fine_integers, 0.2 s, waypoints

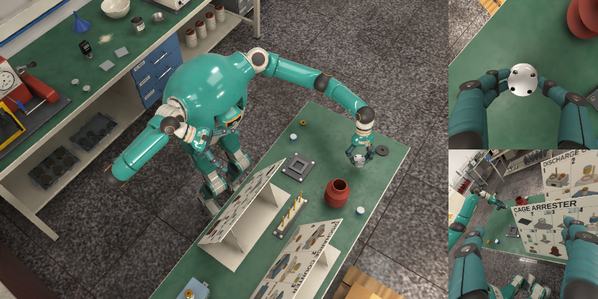R 381 -191 368, 65 56 -51, 41 -83 -38, 126, tips 0 -75 146, 12 74 147, -12 74 147. L 652 305 80, 23 -15 -96, -57 -82 -1, 42, tips 0 30 145, 12 -28 146, -12 -30 146. Base. Camera 1035 -662 1531, -47 32 -82, 65 75 -8
38117,-19091,36841,-23223,-2933,-11153,12610,0,-7490,14558,1151,7363,14674,-1152,7363,14674,65192,30485,7951,28987,-9187,4133,4201,0,3025,14501,1151,-2816,14622,-1151,-2957,14619,0,0,0

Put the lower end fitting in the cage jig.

37855,-19340,36830,-23198,-2920,-11174,12610,0,-7487,14560,1152,7360,14675,-1151,7360,14675,65008,30230,8132,29009,-9198,4162,2770,0,1421,14052,1151,-1591,14326,-1152,-1668,14320,-1624,-1714,19
